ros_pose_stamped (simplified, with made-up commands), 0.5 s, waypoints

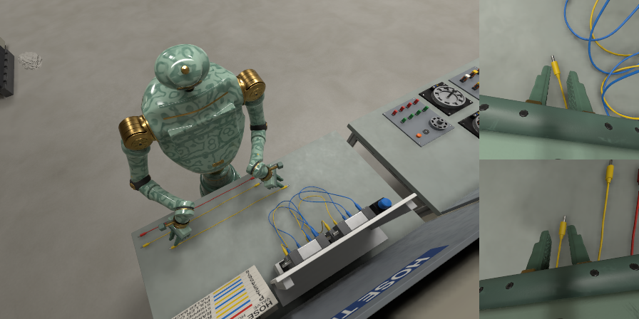R 332 -338 73, 21 -58 -79, -94 -34 -1, 26. L 326 249 72, 30 54 -79, 88 -48 0, 26. Base. Camera 673 -94 1132, -47 18 -86, 46 88 -6
right_pose: {position: {x: 0.3321, y: -0.3377, z: 0.0725}, orientation: {x: 0.773, y: -0.545, z: 0.268, w: 0.185}}
right_gripper: {position: 0.0256}
left_pose: {position: {x: 0.3263, y: 0.2493, z: 0.0723}, orientation: {x: -0.814, y: -0.481, z: -0.281, w: 0.166}}
left_gripper: {position: 0.0256}
base: {forward: 0.0000, left: 0.0000, turn_left: 0.000}

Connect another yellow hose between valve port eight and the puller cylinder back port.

right_pose: {position: {x: 0.3392, y: -0.3546, z: 0.0168}, orientation: {x: 0.703, y: -0.633, z: 0.243, w: 0.217}}
left_pose: {position: {x: 0.3360, y: 0.2655, z: 0.0159}, orientation: {x: -0.751, y: -0.574, z: -0.258, w: 0.200}}
